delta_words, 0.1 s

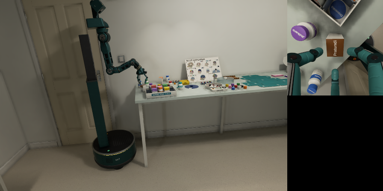R -59 438 1787, 1 100 0, -99 1 -16, 63, tips 0 -40 153, 34 20 153, -34 20 152. Base. Camera 1396, -3 31 95, 100 9 0

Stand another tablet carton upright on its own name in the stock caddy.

R right 1 down 3 tipaway 0 open 1t500500500i500500500m500500500 B500500500
